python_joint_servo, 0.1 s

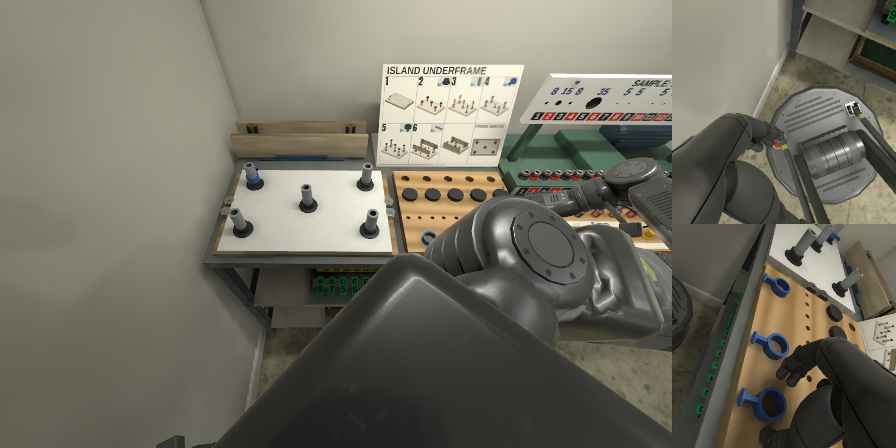R joints 104 146 -109 79 119 -80 -99, -44 -637 882, 0 0 -100, 89 46 0, 52, tips 15 13 124, 24 80 126, 7 80 125, -10 40 66, -22 39 59. L joints -34 10 -4 139 22 -102 28, 100 145 789, -61 -35 -71, -75 -2 66, 96, tips 15 12 123, 21 -106 124, 4 -106 125, -13 -107 122, -28 -104 102. Torso joints 335. Base. Head -46 54. Camera 43 -55 1417, 40 -42 -81, -72 -69 1
right.servo_j([1.814, 2.542, -1.903, 1.375, 2.075, -1.400, -1.734])
right.gripper.move(0.052)
right.move_thumb(0.015, 0.013, 0.124)
right.move_index(0.024, 0.080, 0.126)
right.move_middle(0.007, 0.080, 0.125)
right.move_ring(-0.010, 0.040, 0.066)
right.move_little(-0.022, 0.039, 0.059)
left.servo_j([-0.595, 0.174, -0.066, 2.434, 0.389, -1.785, 0.492])
left.gripper.move(0.096)
left.move_thumb(0.015, 0.012, 0.123)
left.move_index(0.021, -0.106, 0.124)
left.move_middle(0.004, -0.106, 0.125)
left.move_ring(-0.013, -0.107, 0.122)
left.move_little(-0.028, -0.104, 0.102)
torso.move(0.335)
base.move(0.000, 0.000, 0.000)
head.move(-0.803, 0.942)

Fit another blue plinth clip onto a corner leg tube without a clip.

right.servo_j([1.825, 2.540, -1.940, 1.364, 2.080, -1.368, -1.749])
right.gripper.move(0.044)
right.move_thumb(0.015, 0.017, 0.124)
right.move_index(0.024, 0.075, 0.126)
right.move_middle(0.007, 0.075, 0.125)
right.move_little(-0.021, 0.039, 0.060)
head.move(-0.801, 0.939)
